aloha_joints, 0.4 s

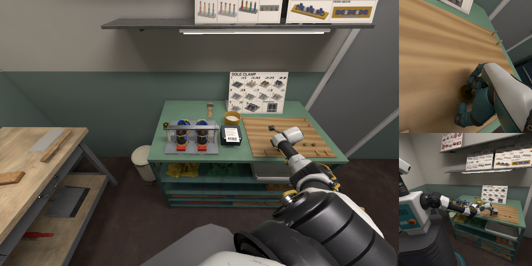R joints 8 51 46 24 -43 53, 311 -767 8, 0 0 -100, 34 -94 0, 27, tips 16 18 106, 16 76 107, 7 43 74, -10 41 66, -21 40 59. Torso joints 455. Base. Head -30 45. Camera 60 -48 710, 61 -35 -71, -50 -87 0
[0.139, 0.891, 0.797, 0.422, -0.745, 0.921, 0.28, 0.016, 0.018, 0.106, 0.016, 0.076, 0.107, 0.007, 0.043, 0.074, -0.010, 0.041, 0.066, -0.021, 0.040, 0.059, 0.455, 0.000, 0.000, 0.000, -0.524, 0.785]

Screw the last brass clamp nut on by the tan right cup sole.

[0.127, 0.894, 0.814, 0.422, -0.752, 0.933, 0.28, 0.017, 0.018, 0.106, 0.016, 0.076, 0.107, 0.007, 0.043, 0.074, -0.010, 0.041, 0.066, -0.021, 0.040, 0.059, 0.455, 0.000, 0.000, 0.000, -0.522, 0.784]
